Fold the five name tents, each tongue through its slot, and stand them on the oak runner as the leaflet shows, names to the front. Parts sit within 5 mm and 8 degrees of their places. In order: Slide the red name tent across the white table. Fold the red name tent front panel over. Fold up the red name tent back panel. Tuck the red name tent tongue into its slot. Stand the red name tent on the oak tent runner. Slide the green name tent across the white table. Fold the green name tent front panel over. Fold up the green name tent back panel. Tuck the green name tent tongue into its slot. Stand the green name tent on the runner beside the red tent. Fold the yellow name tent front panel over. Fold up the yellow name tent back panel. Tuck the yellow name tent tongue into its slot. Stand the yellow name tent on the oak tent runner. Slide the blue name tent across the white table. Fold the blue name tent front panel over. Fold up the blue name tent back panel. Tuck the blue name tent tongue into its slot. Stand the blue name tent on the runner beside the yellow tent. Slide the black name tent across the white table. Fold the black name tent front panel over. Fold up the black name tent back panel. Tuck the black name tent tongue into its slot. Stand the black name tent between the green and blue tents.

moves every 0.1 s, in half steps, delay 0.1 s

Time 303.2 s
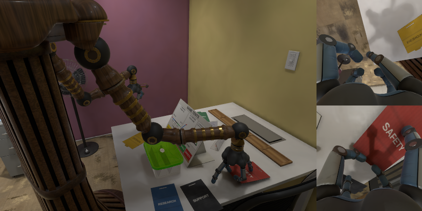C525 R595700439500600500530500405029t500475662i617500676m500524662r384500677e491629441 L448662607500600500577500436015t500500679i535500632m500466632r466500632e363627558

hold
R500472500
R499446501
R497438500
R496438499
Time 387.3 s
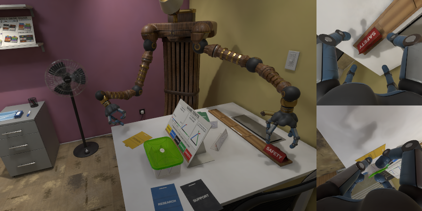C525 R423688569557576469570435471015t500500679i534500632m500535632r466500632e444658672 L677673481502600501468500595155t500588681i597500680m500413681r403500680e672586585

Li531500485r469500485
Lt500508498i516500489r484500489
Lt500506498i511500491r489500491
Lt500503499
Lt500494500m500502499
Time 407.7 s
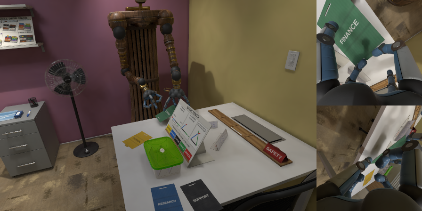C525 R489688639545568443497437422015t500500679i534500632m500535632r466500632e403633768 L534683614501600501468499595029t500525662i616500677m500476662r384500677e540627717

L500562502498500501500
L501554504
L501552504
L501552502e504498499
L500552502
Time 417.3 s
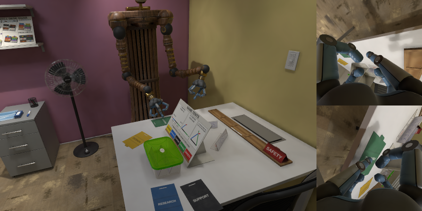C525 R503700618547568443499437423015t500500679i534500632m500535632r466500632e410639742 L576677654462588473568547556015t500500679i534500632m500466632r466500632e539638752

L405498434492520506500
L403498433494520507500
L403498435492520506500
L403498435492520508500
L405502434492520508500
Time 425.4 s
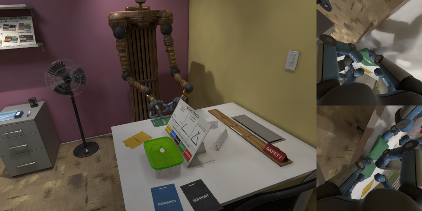C525 R503705619546568443498437423011t500504677i534500632m500535632r466501632e409639742 L524701623444581482577559525020t500506682i534500632m500466632r466500632e542635737

Rt500486507 L488480497500508500500
Rt500485507 L486478497500508502500t500494497
R501506504t500484508 L483476496500508502500t500492495
R501504504t500483508 L479478495500510502500t500491495
L481480495500510502500
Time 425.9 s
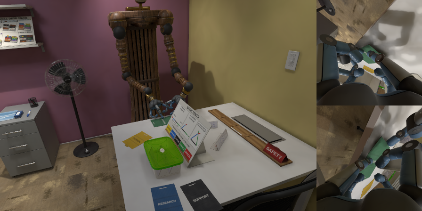C525 R503704619546568443498437423013t500502678i534500632m500535632r466500632e409639742 L521696622443581486579559518014t500499678i534500632m500466632r466500632e543633734

R499506504t500484507 L496486499500508500500t500500501
R499504504 L513498505500508500500t500502501e519492490
Rt500485507 L529514509500508500500
R501506506 L538528511500508500500t500501500
R501506506 L525536506500508500500
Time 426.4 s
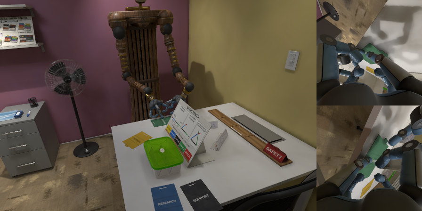C525 R503704619546568443498437423016t500499679i534500632m500535632r466500632e409639742 L526698623442581491580559512015t500500678i534500632m500466632r466500632e547632732

L503536495500508500500
L490526491500506500500
L493510496
L498500501
hold
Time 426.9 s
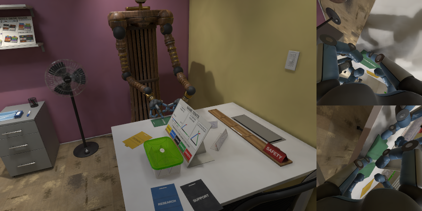C525 R503704619546568443498437423016t500499679i534500632m500535632r466500632e409639742 L526704622441581493580559509015t500500678i534500632m500466632r466500632e549630728

Rt500487506
hold
R501490504 L498480501500496500500
R501458504t500488506 L498446501500490500500
R499430504t500490505 L500422502500486500500
R500418502500502500500t500498501 L499416504500484500500
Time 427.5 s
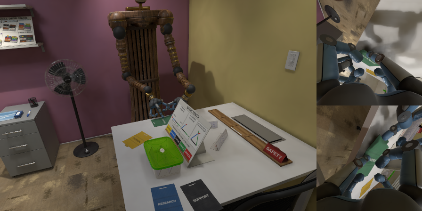C525 R503698619546568443498437422027t500488684i534500632m500535632r466500632e409639744 L526696622442581490580559513015t500500679i534500632m500466632r466500632e547632732

R498426501t500508497 L506422508500484500500
R496440499500502500500t500510496 L520432511502484500500
R496472499t500509496 L524466512502488500500
R498520500t500504498 L516518510500494500500
R498552501t500502499 L507554506
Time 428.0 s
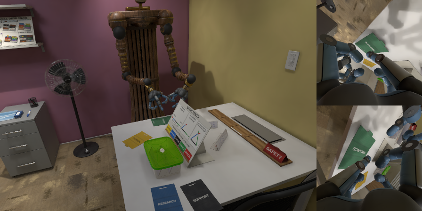C525 R502684619545569443497437422018t500497681i534500632m500535632r466500632e409639744 L530681624445581482578558524015t500500678i534500632m500466632r466500632e544634737

R498558501t500502498 L501562502
R498558501 L500558502500500500500
R497556503 L498558501
R497542503 L500544502
R500518502 L500520502
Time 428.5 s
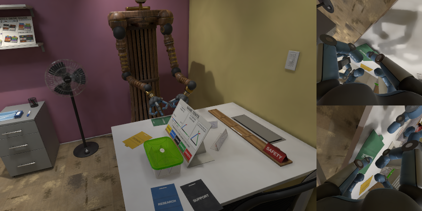C525 R502700620545569443497437422015t500500678i534500632m500535632r466500632e409639743 L530698624444581483577559524015t500500679i534500632m500466632r466500632e544634737

hold
R498498501
hold
R501500504500506500500 L502500500500504500500
R506502510500516500500 L509506498500512500500
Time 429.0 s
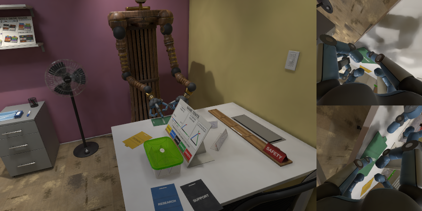C525 R502701620544569442496437422015t500500678i534500632m500535632r466500632e409639743 L531700624444581483577559524015t500500678i534500632m500466632r466500632e544634737

R505510512500516500500 L505512497500514500500
R502520507 L495514497
R499522504 L486516497
R498512501t500501500 L484518498
R498508501t500497503 L486512499
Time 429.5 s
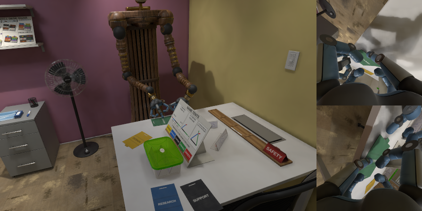C525 R503705621540568439490437423011t500504676i534500632m500535632r466500632e410639744 L530704623443581487579559519015t500500678i534500632m500466632r466500632e546632733

Rt500496503 L486506499
Rt500495503r499500500 L482502498
R498506501500500500500t500491505 L480500497t500501501
L484496498
Rt500489505 L488490499t500502502
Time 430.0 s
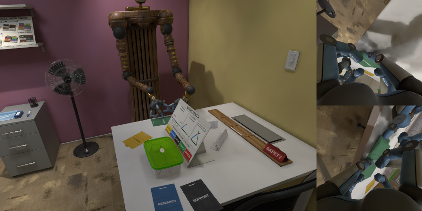C525 R503705621539568438490437423009t500506676i534500632m500535632r466500632e410639744 L527705622443581487579559519013t500499678i534500632m500466632r466500632e545632733

Rt500486507r499500501 L490488500t500502501
Rt500488506 L492488500
Rt500490505 L492486500500504500500
Rt500491504 L492486500500506500500
Rt500489505 L490482500500508500500t500496498
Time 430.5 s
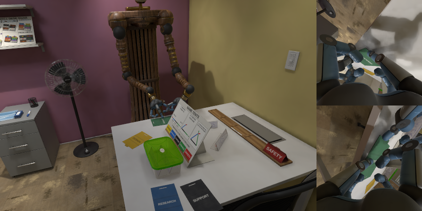C525 R503705621539568438490436423010t500505676i534500632m500535632r465500632e410639744 L525701622443581487579558517019t500504681i534500632m500466632r466500632e545632733

Rt500487507r501500500 L490480500500508502500t500495497
Rt500488506 L488478497500508502500t500494497
R500504502t500488507 L486476497500510500500t500494497
Rt500487507 L483476496500510500500t500494497
R499504504t500487507 L480480497500508502500
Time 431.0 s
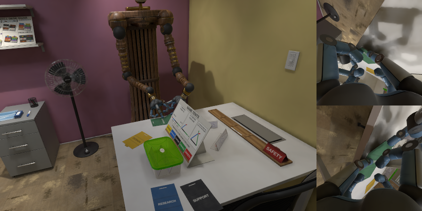C525 R503705621539568438490436423011t500504676i534500632m500535632r466500632e410639744 L523696622442581492581558511015t500500679i534500632m500466632r466500632e546631730

R501504504t500485507 L492488500500508502500
R501502504t500484508 L512498503500508500500
L528514505500508500500
R501504504 L538528505500508500500t500500501
Rt500486506 L528536503500508500500t500502501
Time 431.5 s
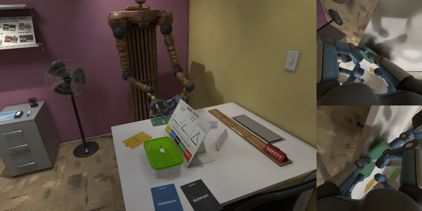C525 R503704620539568438490436424015t500500679i534500632m500535632r466500632e410639744 L525697622442581496581559505012t500497677i534500632m500466632r466500632e549629726

L505536495500508500500t500503501
L489526493500506500500e511488478
R499508506
hold
Rt500487506
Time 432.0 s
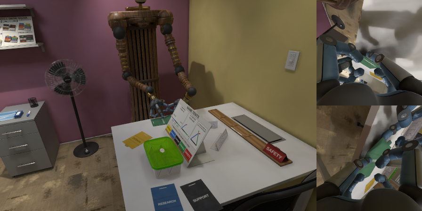C525 R503704621540568438490436424015t500500678i534500632m500535632r466500632e410639744 L527703621441581500581559501015t500500678i534500632m500466632r466500632e551627723

Rt500488506 L500500502
L494500499500502500500
L485498494500506500500
Rt500487506 L481486485499508498500
L483468475499508498500
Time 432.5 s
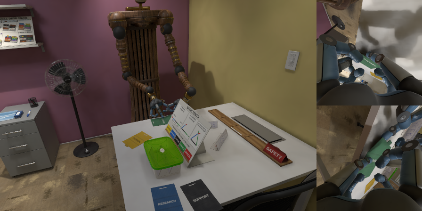C525 R503704621540568438490436424015t500500678i534500632m500535632r466500632e410639744 L525703620441581501581559499015t500500679i534500632m500466632r466500632e551626720

L482458471500506500500
Rt500488506 L478460470
L473468467t500499500
L467474467
Rt500487506 L464480471t500498499
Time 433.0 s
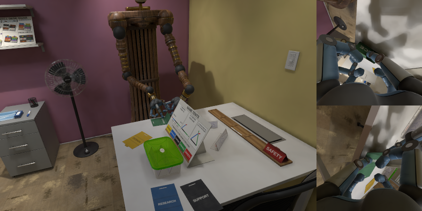C525 R503704621540568438490436424015t500500678i534500632m500535632r466500632e410639744 L519694611442581503581558496016t500501679i534500632m500466632r466500632e552621711

L463490476
L467496484t500498499
Rt500488506 L472500489
Rt500489506 L475500494
L476494496
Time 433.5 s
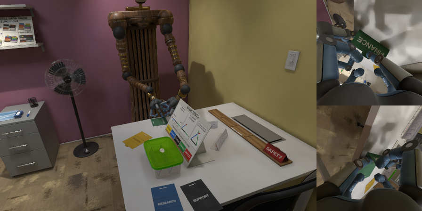C525 R503704621540568438490436424015t500500678i534500632m500535632r466500632e410639744 L510692606442581503581559496014t500500679i534500632m500466632r466500632e549619707

Rt500488506 L474490496
L474494496
L476498496
L478502497
R501506504 L480504497t500501500
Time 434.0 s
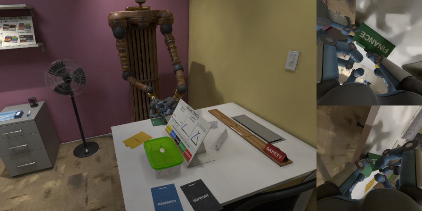C525 R503704621540568438490436424014t500501679i534500632m500535632r466500632e410639744 L503691605442581503581559496013t500498678i534500632m500466632r466500632e547619706

Rt500487506 L488508499
L494510501501498496500
L496508501501496488500t500503502
L496504501503494480500
L496502501503492478500t500504502
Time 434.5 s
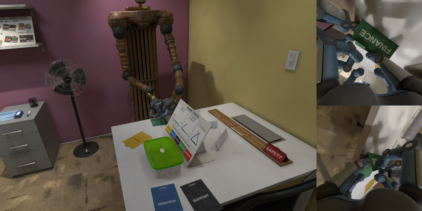C525 R503704621540568438490436424015t500500679i534500632m500535632r466500632e410639744 L501694604447585503584553498013t500498678i534500632m500466632r466500632e545620706

L498500501502494484500
Lt500503502
L500494502500502502500
R501504504 L500482502500504508500
R499502504 L509470504499504512500t500502501
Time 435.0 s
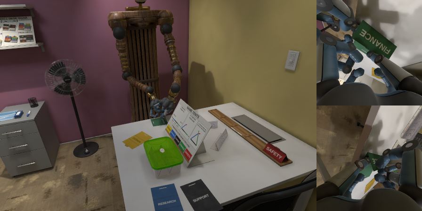C525 R503704621540568438490436424015t500500679i534500632m500535632r466500632e410639744 L500693604453588502588547501016t500502680i534500632m500466632r466500632e545620706

L525462508497504512500t500500499
R501502506 L544462513497504514500t500498499
L566472518498504516500t500498499
L560484515499504512500
Rt500490505 L529494507
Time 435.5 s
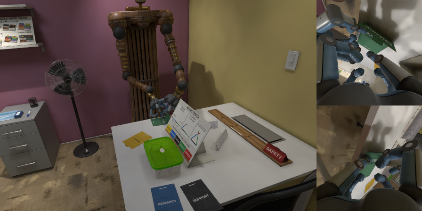C525 R503703621540568438490436424017t500498680i534500632m500535632r466500632e410639744 L512684607442582502582558496015t500501679i534500632m500466632r466500632e551621710

Rt500491504
Rt500490505
Rt500489505
R500498502 L511496507500488502500
R497492497t500493503 L535496519501464506500
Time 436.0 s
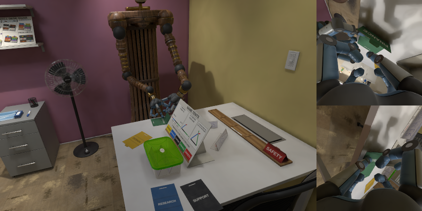C525 R503703621540568438490436424017t500498680i534500632m500535632r466500632e410639744 L514684607441581502581559497015t500500679i534500632m500466632r466500632e551621711

R495486495t500493503 L544498538502448511500
R496482493 L537502552502444511500
R486480497499490504500t500501499 L523506559502446509500e455550610
R472480504494472507500t500507496 L504512561504452509500e446542604
R463482508494460507500t500508496 L492514560502458509500
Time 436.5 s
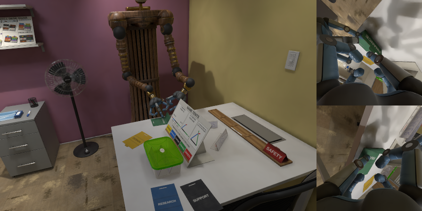C525 R501699620542569440496436423022t500493682i534500632m500535632r466500632e408639745 L523684618440576474568565535015t500500679i534500632m500466632r466500632e541636740

R456488504494456509500 L478520556502458507500
R453494497492454508500 L468526554502458507500
R450500494492454508500 L461530550502456507500
R447502489491450510500 L458534539502452509500
R443504482491446510500 L457536526502450509500
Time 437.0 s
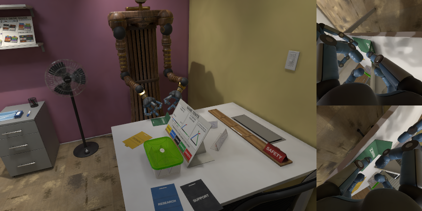C525 R488697620558569457533432435015t500500679i534500632m500535632r466500632e404639744 L517691632450573453542568560015t500500679i534500632m500466632r466500632e515640766

R442506476491444510500 L457536508502446509500
R445506474491442512500 L459534492502444509500
R451506472491440512500 L464526477502444509500e444488526
R459506474493440513500 L471520466502442509500e451490509
R467506475492440515500 L478514462502442509500e457490498
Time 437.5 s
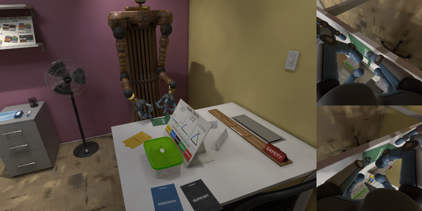C525 R474699615567573485567432470015t500500679i534500632m500535632r466500632e408640725 L507700630473571435500568574015t500500679i534500632m500466632r466500632e499637776

R476506480490440514500 L486506464501446506500e460490488
R487504485490442514500 L495500470499466504500
R495502488492446515500 L500500482
R498500493495466511500 L504500491
R500498500499488506500
